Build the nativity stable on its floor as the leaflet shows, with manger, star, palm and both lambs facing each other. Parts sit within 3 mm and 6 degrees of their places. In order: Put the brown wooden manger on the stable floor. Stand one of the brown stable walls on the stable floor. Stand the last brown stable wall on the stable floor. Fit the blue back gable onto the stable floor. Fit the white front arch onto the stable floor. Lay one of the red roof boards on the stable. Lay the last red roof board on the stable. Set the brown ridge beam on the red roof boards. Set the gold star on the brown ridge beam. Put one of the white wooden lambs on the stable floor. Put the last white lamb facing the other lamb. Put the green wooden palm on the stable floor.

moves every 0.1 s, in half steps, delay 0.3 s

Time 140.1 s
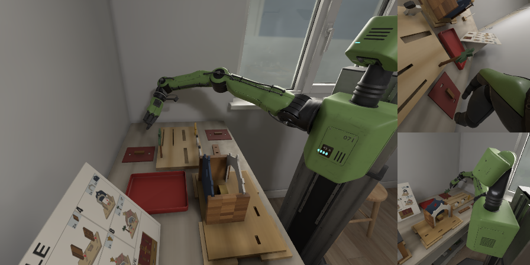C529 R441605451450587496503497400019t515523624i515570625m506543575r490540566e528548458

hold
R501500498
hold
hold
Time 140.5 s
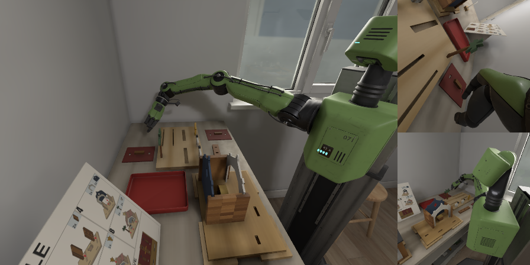C529 R440610454448586499500499400019t515523624i515570625m506543575r490540566e529550460

hold
B500500505
B500500519
R500498497 B500500537
R498498493 B500500546
B500500543
B500500528
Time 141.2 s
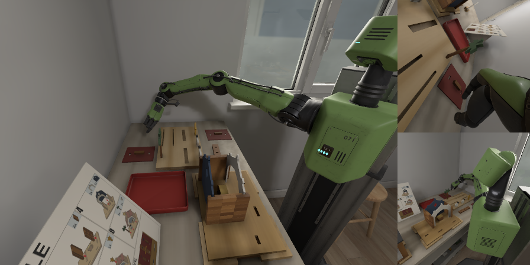C529 R438610447448586497504498400019t515523624i515570625m506543575r490540566e525550454

hold
R502500507
hold
hold
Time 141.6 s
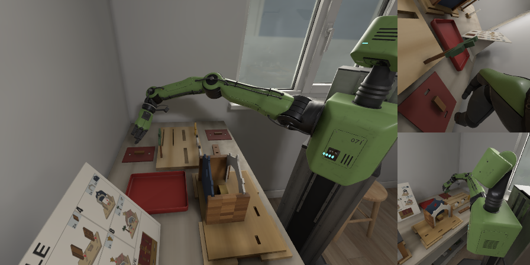C529 R432610425449586492514499401019t515523624i515570625m506543575r490540566e518550444

hold
hold
R500508500e500508500
R500522500e500522500
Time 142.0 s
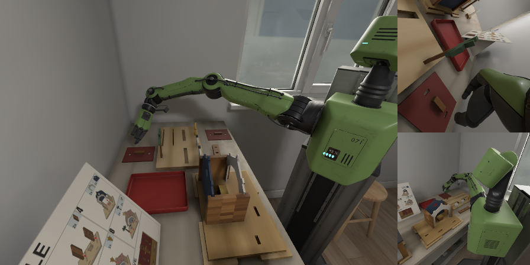C529 R432610426449586492514499401019t515523624i515570625m506543575r490540566e519550444

R500532500e500532500
R500526500e500528500
R500512500
hold
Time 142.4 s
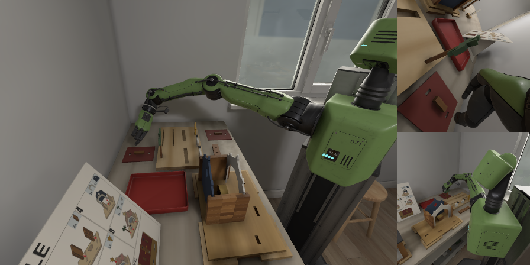C529 R432613426449586492514499401019t515523624i515570625m506543575r490540566e519554444

hold
hold
hold
R503524497500500503500
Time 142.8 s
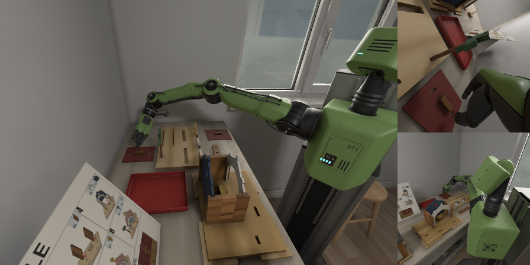C529 R432616426449586492514499401019t515523624i515570625m506543575r490540566e519556444

R505546497501502506500
R506546499501502506500
R504534498501500506500
R504524498501500506500
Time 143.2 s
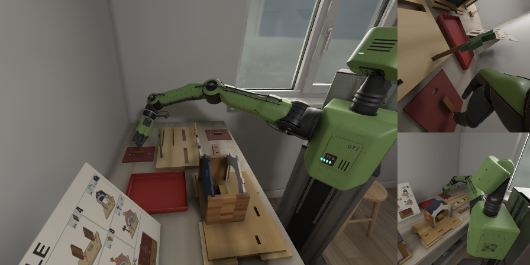C529 R433621426447585492513499401019t515523624i515570625m506543575r490540566e520557446

R503518500
R501510498
hold
R500500500t500501500
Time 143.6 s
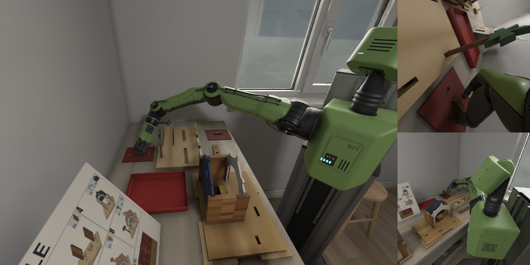C529 R433627426444583493513500401019t515523624i515570625m506543575r490540566e521560448

Rt500504500i500497500m500500498r500500498
Rm500500497r500500497
R500500500499500502500t500504499i500496499m500500497r500500497
R499498502m500500497r500500497
Rt501500500i500499500m500500497r500501498
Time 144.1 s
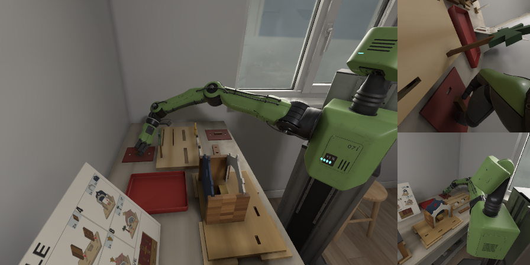C529 R433627426444583493513500401015t515526624i515569625m506543573r490540564e521560448

R500498500t500495501i499504501m500500502r500500504
Rm500500502
Rm500500502
Rt500505500i500496500m500500503
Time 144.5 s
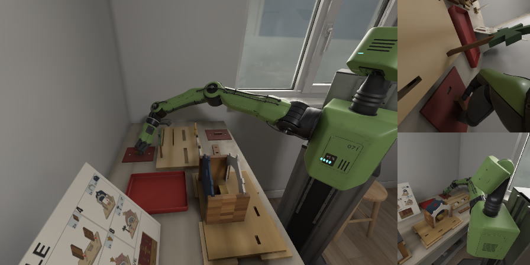C529 R433627426444582492513500401014t515526624i515567625m506543570r490541563e521560448

Ri500495500
Rt500506500i500495500
Rt500504500i500495500
Rt500504500i501495500
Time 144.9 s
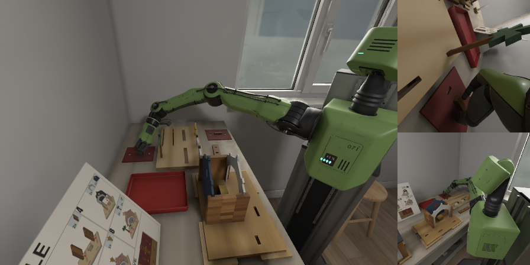C529 R433627426444582492513500401013t515527624i515567625m506543574r490540566e521560448

Rt500504500i501494500
Rt500504500i501494500
Rt500504500i500498500
Rt500503499i500496499m500500499r500500499
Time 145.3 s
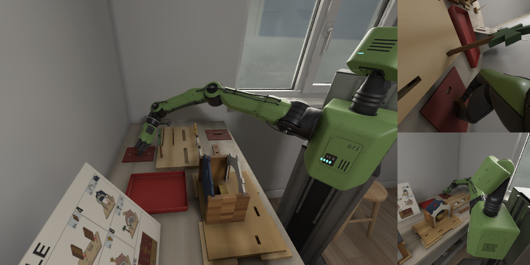C529 R433627426444582492513500401005t515532624i516561626m506543575r490540566e521560448

Rt500506498i501493497m500500497r500500497
hold
Rt500508498i501492498m500500497r500500497
Rm500500497r500500497
Rm500500497r500500497
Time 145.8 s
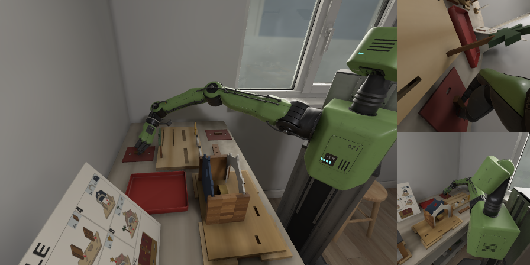C529 R433627426444582492513500401003t515533624i516559625m506543573r490540564e521560448

Rm500500497r500500497
hold
R500496500m500500497r500501498
R500488500e500490500
R500478500e500478500
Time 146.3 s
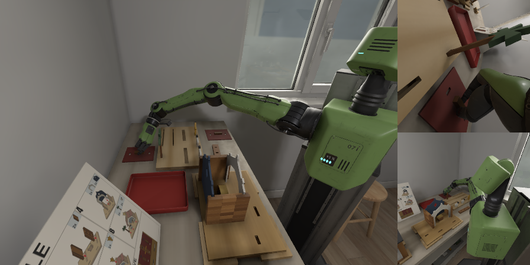C529 R433627426444582492513500401003t515533624i516559626m506544568r490540560e521560448

R501470498e500470500
R503464500e500464500
R501458498e500458500
R501450498e498454499
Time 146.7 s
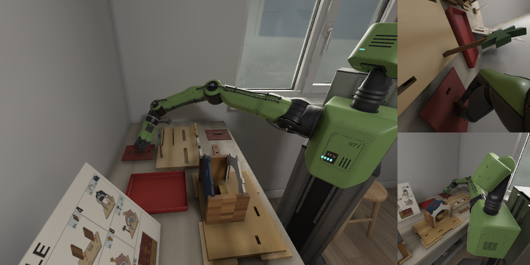C529 R433623426444582492513500401003t515533624i516559626m506544566r490541558e521556448

R501444498e498452496
R503444500e500452497
R503448500e498454499
R503454500e500456500
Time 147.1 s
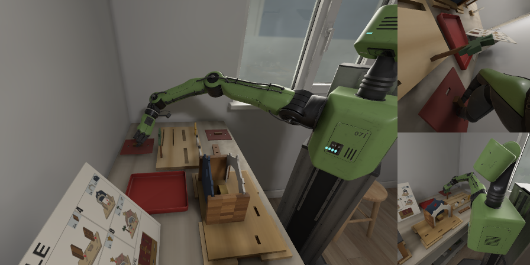C529 R433612426444582492513499401003t515533624i516559626m506544566r490541558e521546448

R503452500e500454500
R503452500e500456500
R503452500e500454500
R503454500e500456500
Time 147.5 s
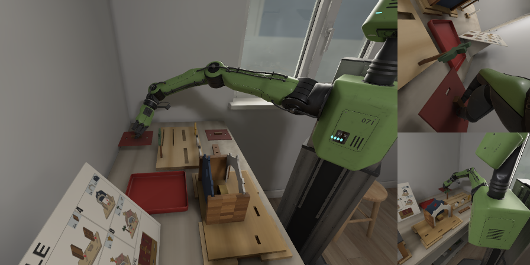C529 R433602426444583492514499401003t515533624i516559626m506544566r490541558e521536448

R503454500e500456500
R503454500e500454500
R503452497e500454500
R503452497e498454499
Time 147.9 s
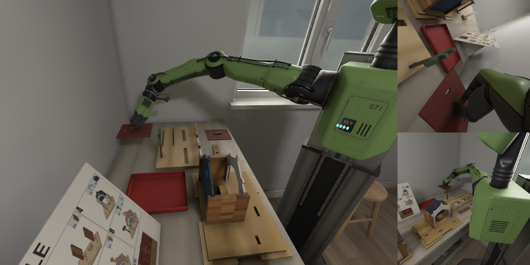C529 R433592426444583492514499401003t515533624i516559626m506544566r490541558e521526448

R503452500e500454500
R503454500e500456500
R503454500e500456500
R503456500e500456500
